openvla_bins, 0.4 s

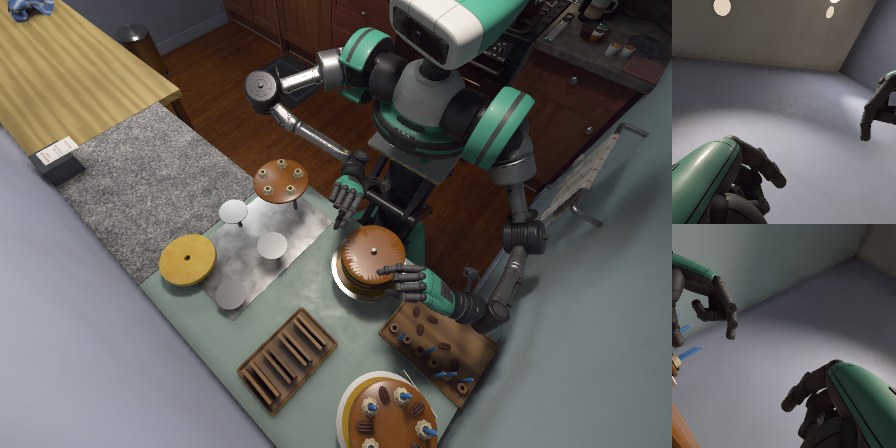R 10 0 758, -42 89 -15, 20 -7 -98, 37, tips 15 11 124, 15 83 126, 7 43 74, -10 40 66, -21 39 60. L 109 126 660, -92 8 37, 32 71 63, 38, tips 15 -11 124, 15 -83 125, 7 -43 74, -10 -40 66, -22 -39 59. Base. Camera 887, 1 -50 -87

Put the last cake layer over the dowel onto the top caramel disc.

106 142 113 133 152 131 146 128 124 128 128 132 128 128 128 128 128 128 128 128 128 128 102 131 112 152 136 109 147 128 132 128 128 123 128 128 128 128 128 128 128 128 128 128 128 128 128
